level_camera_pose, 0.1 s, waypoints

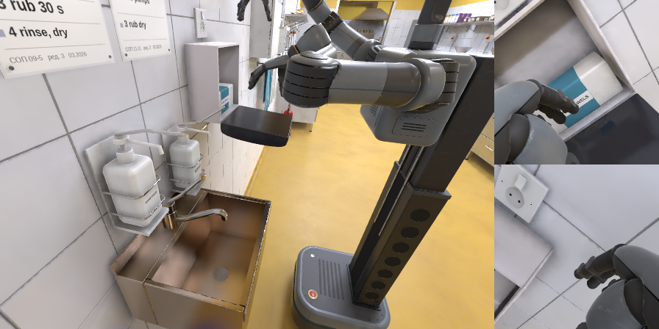R 28 -48 1045, 0 100 0, -97 0 24, 96, tips 17 -13 122, 29 106 123, 6 107 125, -18 107 121. L 85 182 857, -18 98 10, 95 20 -23, 96, tips 17 13 122, 29 -106 123, 6 -107 124, -18 -107 121. Camera 741, 2 52 86, 100 -4 0
R507488511500600500403500524096t500500500i500500500m500500500r500500500 L521546464482598510595520477096t500500500i500500500m500500500r500500500

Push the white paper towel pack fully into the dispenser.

done
